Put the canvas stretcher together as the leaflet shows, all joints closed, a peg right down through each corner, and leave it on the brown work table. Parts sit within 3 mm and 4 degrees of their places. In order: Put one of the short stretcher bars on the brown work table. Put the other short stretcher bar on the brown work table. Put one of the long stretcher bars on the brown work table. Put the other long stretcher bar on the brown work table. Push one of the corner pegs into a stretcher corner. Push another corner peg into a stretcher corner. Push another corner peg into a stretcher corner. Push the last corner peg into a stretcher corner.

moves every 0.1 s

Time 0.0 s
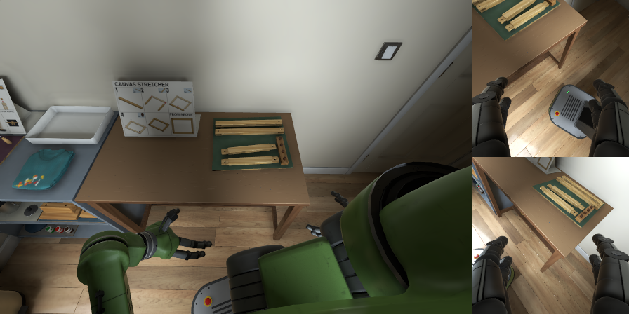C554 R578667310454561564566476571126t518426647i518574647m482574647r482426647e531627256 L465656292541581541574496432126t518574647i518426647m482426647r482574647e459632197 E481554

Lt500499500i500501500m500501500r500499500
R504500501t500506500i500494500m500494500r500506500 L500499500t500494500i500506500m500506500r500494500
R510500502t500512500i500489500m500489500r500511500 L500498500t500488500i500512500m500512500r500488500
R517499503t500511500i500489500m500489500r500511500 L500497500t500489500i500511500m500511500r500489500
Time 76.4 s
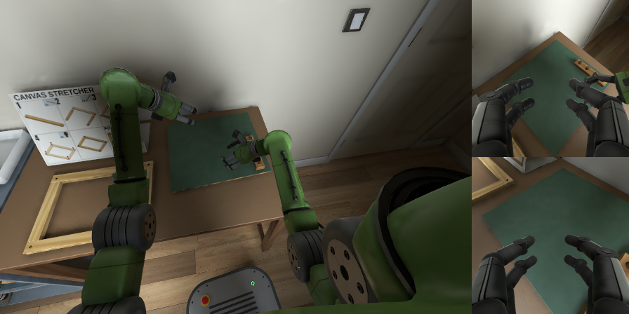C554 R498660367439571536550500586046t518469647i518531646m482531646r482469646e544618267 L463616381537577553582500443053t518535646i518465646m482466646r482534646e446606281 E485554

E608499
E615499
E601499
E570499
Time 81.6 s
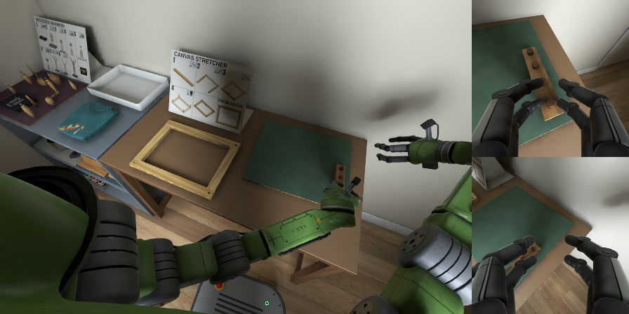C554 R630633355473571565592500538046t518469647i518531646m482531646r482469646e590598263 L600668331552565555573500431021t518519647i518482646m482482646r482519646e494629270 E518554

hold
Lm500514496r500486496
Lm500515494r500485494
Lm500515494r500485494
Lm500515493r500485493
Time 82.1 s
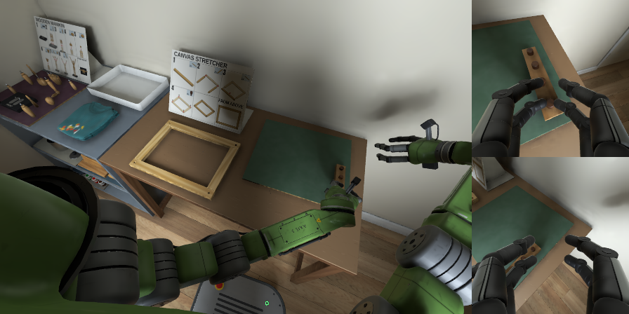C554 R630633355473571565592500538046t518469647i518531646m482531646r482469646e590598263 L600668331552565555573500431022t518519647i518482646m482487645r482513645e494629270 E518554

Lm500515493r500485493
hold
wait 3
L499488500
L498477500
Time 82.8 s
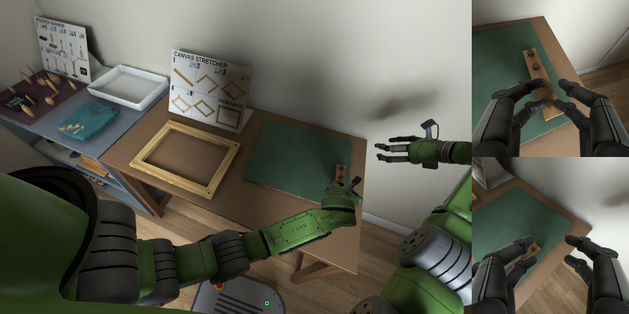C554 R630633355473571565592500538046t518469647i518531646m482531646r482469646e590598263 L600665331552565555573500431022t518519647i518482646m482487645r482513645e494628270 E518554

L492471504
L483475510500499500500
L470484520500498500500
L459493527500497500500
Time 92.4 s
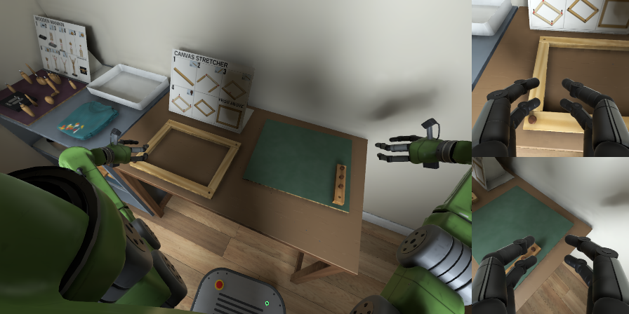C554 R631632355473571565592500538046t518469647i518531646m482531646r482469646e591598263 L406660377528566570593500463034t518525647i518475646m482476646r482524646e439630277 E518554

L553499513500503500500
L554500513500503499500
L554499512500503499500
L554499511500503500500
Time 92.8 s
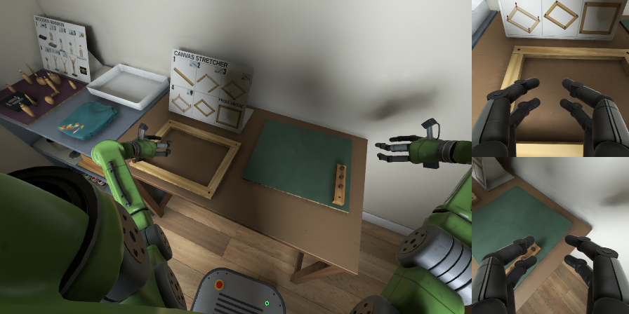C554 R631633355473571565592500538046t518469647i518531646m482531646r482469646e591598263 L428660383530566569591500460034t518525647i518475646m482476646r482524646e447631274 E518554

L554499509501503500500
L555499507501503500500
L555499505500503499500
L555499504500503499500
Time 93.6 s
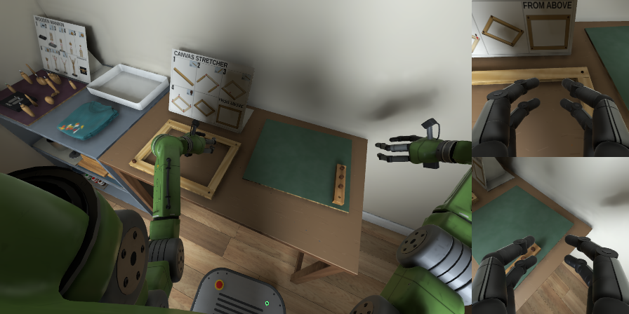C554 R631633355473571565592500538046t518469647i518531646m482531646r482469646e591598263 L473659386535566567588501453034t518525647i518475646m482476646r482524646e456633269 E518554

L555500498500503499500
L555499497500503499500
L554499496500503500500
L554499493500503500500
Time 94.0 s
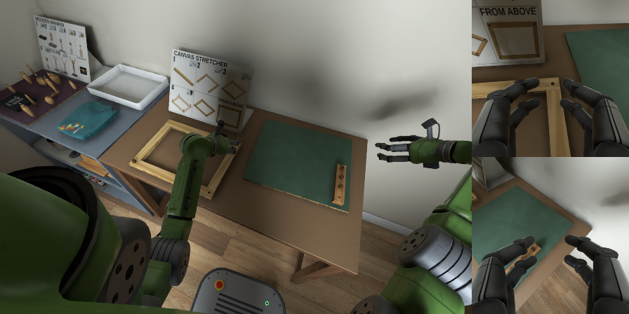C554 R631633355473571565592500538046t518469647i518531646m482531646r482469646e591598263 L496659385537566565586500450034t518525647i518475646m482476646r482524646e459632269 E518554

L554499491
L554498489501503499500
L553498487
L553499486500503499500
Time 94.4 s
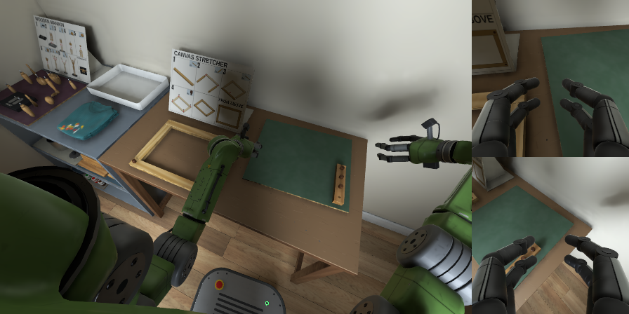C554 R631633355473571565592500538046t518469647i518531646m482531646r482469646e591598263 L519659380540566564585500447034t518525647i518475646m482476646r482524646e462632270 E518554

L553499485500503500500
L553499485500503500500
L553499484500503499500
L552499483500503499500
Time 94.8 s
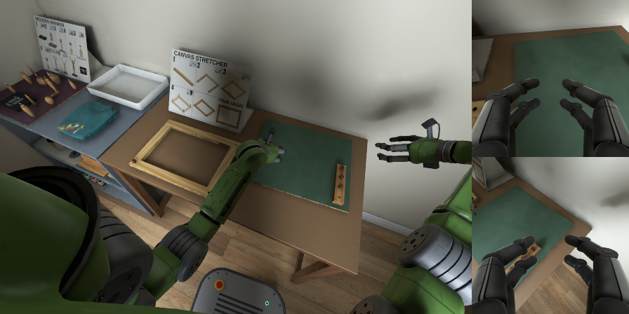C554 R631633355473571565592500538046t518469647i518531646m482531646r482469646e591598263 L541659374542566563583500444034t518525647i518475646m482476646r482524646e468631273 E518554

L551499481500503500500
L551499479500503500500
L550499477499503499500
L549499475500503499500
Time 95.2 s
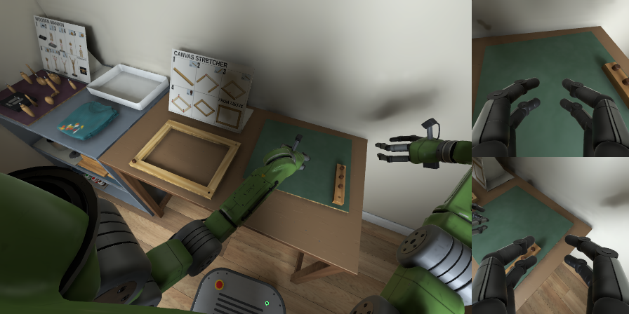C554 R631633355473571565592500538046t518469647i518531646m482531646r482469646e591598263 L562659366544566561581500441034t518525647i518475646m482476646r482524646e476629276 E518554

L548499473500503500500
L547499472500503500500
L547498471
L547499471500503499500
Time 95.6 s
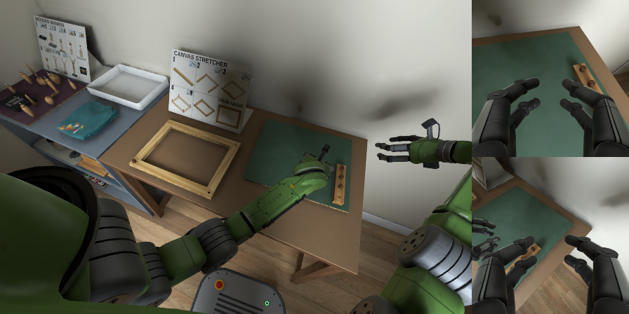C554 R631633355473571565592500538046t518469647i518531646m482531646r482469646e590598263 L582659354546566560579501439034t518525647i518475646m482476646r482524646e486626276 E518554

L547498471500503499500
L544499472500503500500
L541498473500503500500
L532502479
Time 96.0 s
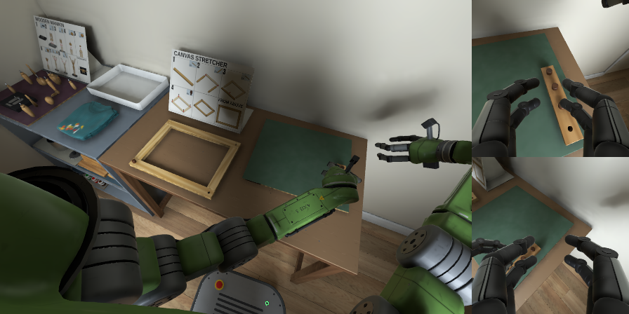C554 R630633355473571565592500538046t518469647i518531646m482531646r482469646e590598263 L600659344548566558577501436034t518525647i518475646m482476646r482524646e498622276 E518554

L519510487
L507512494
L501507497
hold
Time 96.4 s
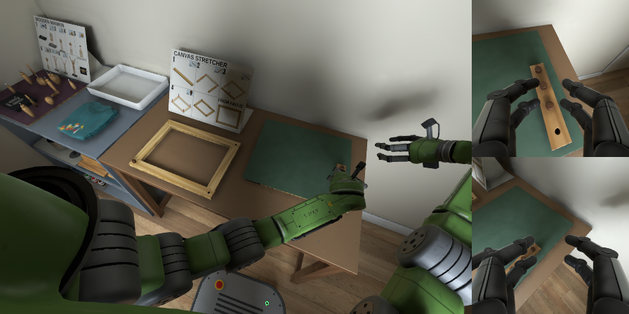C554 R630633355473571565592500538046t518469647i518531646m482531646r482469646e590598263 L604663341548566558576501436034t518525647i518475646m482476646r482524646e502621276 E518554

hold
hold
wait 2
L498499500
L497499500
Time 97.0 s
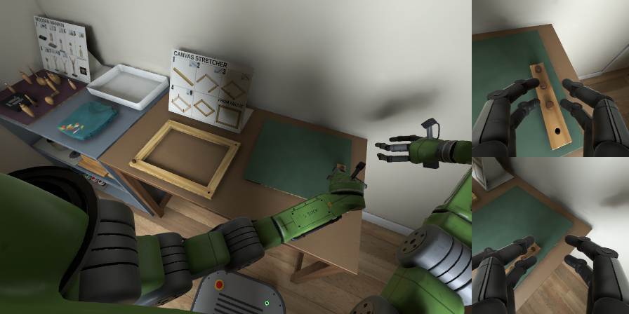C554 R630633355473571565592500538046t518469647i518531646m482531646r482469646e590598263 L604663341548566558576500435034t518525647i518475646m482476646r482524646e501622276 E518554

hold
hold
hold
L500502499500501499500t500497500i500502500m500502500r500498500e501495501
L500506499t500495500i500504500m500504500r500496500
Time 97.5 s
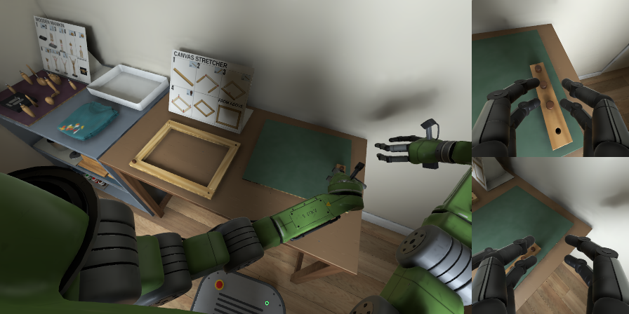C554 R630634355473571565592500538046t518469647i518531646m482531646r482469646e590599263 L604665341549566557576500435031t518523647i518476646m482477646r482524646e501622276 E518554

L499508500t500495500i500504500r500496500
L499508500t500499500i500501500m500501500r500499500
L499505500t500494498i500509498m500508498r500491498
L499505499t500499500i500502500m500501500r500499500
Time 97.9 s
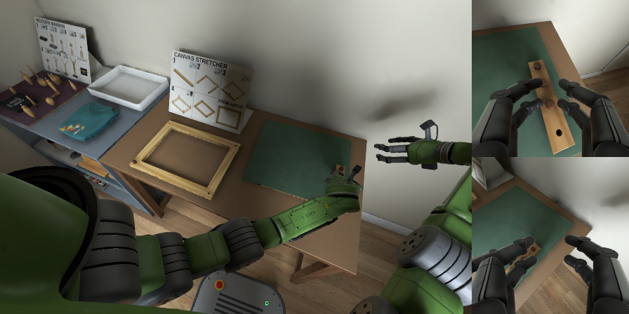C554 R630634355473571565592500538046t518469647i518531646m482531646r482469646e590599263 L604668341549565557576500435020t518518646i518482646m482482645r482518646e501622276 E518554

Lt500495499i500506499m500506499r500494499
Lt500502501i500498501m500498501r500502501
hold
hold
Lm500515495r500485495
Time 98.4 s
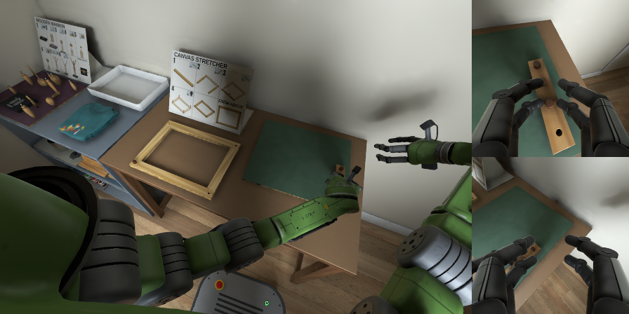C554 R630634355473571565592500538046t518469647i518531646m482531646r482469646e590599263 L604669341549565557576500435021t518519647i518482646m482481646r482518646e501623276 E518554

Lm500515495r500485495
Lm500514495r500486495
Lm500515493r500485493
hold
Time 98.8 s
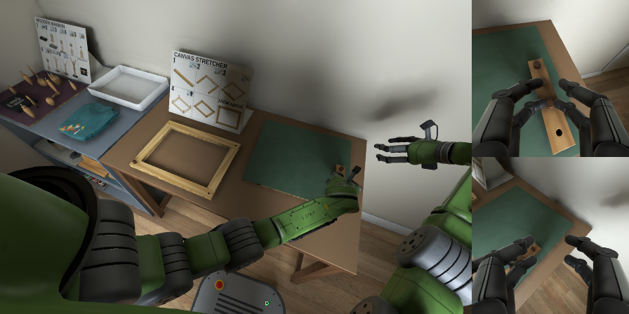C554 R630634355473571565592500538046t518469647i518531646m482531646r482469646e590599263 L604669341549565557576500435022t518519647i518481646m482487645r482513645e501623276 E518554

hold
hold
hold
hold
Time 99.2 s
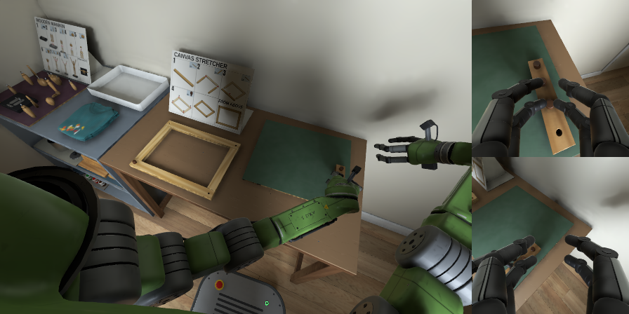C554 R630634355473571565592500538046t518469647i518531646m482531646r482469646e590599263 L604669341549565557576500435022t518519647i518481646m482487644r482513645e501623276 E518554

L498488499
L497477500
L491471504500499500500
L481474509500498500500
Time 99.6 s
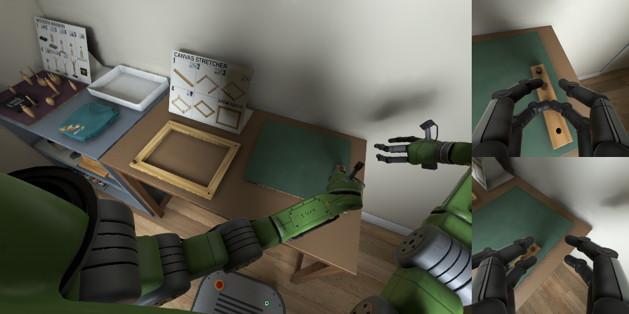C554 R630634355473571565592500538046t518469647i518531646m482531646r482469646e590599263 L602662342549565557576500435022t518519647i518481646m482494641r482506642e500622276 E518554

L467483516500496500500
L465493517500496500500
L478499510
hold
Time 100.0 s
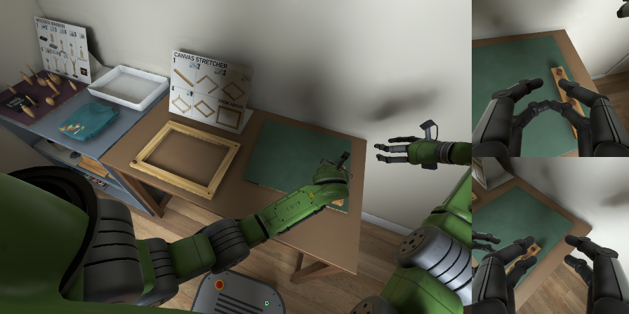C554 R631634355473571565592500538046t518469647i518531646m482531646r482469646e591599263 L591658347547566559579500438022t518519647i518481646m482494641r482506642e493624276 E518554

hold
L508501495500501500500m500498501r500502501
L517502490500502500500t500506500i500494500m500481505r500519505
L525504486500502500500m500481505r500519505
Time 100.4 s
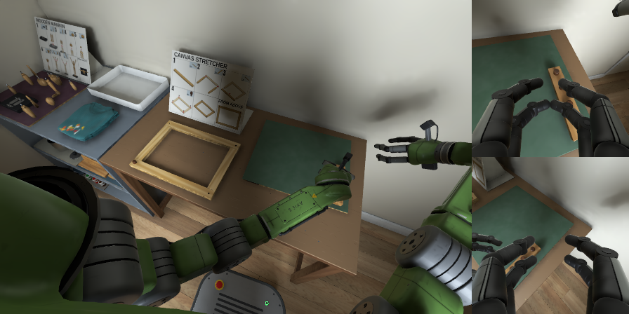C554 R631634355473571565592500538046t518469647i518531646m482531646r482469646e590599263 L595658346548566559578500437024t518520647i518480646m482490643r482510643e495623276 E518554

L528507485500502500500
L521511489500502500500m500494501
L510514494
L502510497
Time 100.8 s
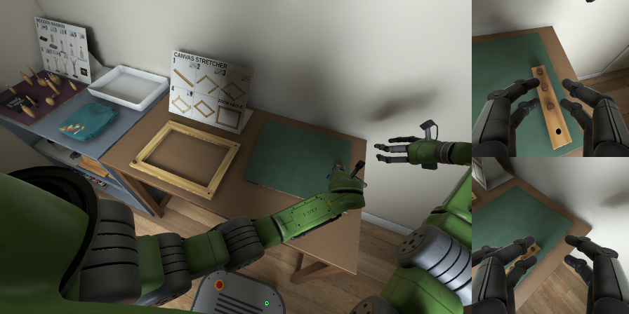C554 R630634355473571565592500538046t518469647i518531646m482531646r482469646e590599263 L603663342548566558577500436034t518525647i518475646m482475646r482525647e501621276 E518554

hold
hold
hold
L498503499t500497500i500502500m500503500r500497500
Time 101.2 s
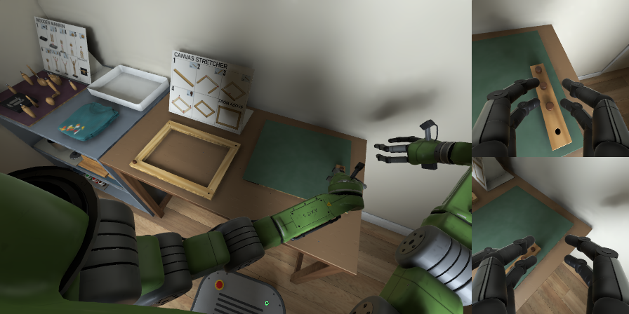C554 R630634355473571565592500538046t518469647i518531646m482531646r482469646e590599263 L604664341549566558576500435034t518525647i518475646m482475647r482525647e502621276 E518554

L497507499t500495500i500505500m500505500r500495500
L497509499t500495500r500495500
L498508499t500499500i500501500m500501500r500498500
L499507499t500494498i500509497m500509497r500490497
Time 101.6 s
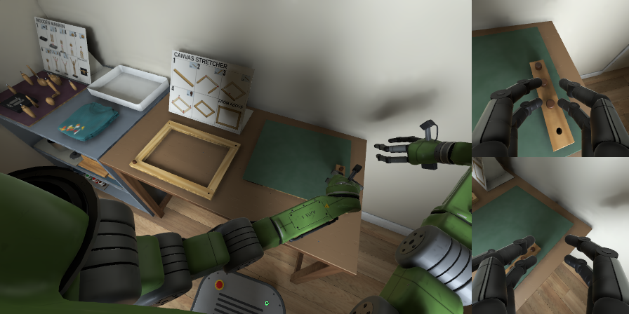C554 R630634355473571565592500538046t518469647i518531646m482531646r482469646e590599263 L603667341549566557576500435025t518520647i518479646m482480646r482520647e501622276 E518554

L499505499t500499500i500502500m500501500r500499500
L499503499501501500500t500496499i500505499m500505499r500494498
Lt500502501i500497501m500497501r500503501
Li500498501m500498501
